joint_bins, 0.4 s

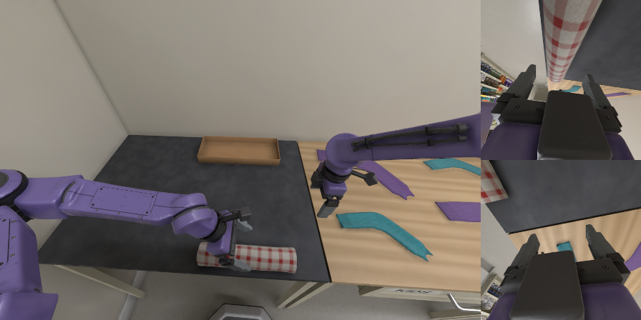R joints 152 16 13 115 -16 -51 -50, 458 -220 117, 0 0 -100, 100 -1 0, 94. L joints 97 50 73 140 71 51 -15, 309 5 90, 0 -57 -82, 100 -1 0, 94. Torso joints 699. Base. Head 4 46. Camera 131 5 616, 69 5 -72, 7 -100 0

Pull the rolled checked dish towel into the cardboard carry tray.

128 128 128 128 128 128 128 255 116 124 116 122 110 117 133 255 128 128 128 128 128 128
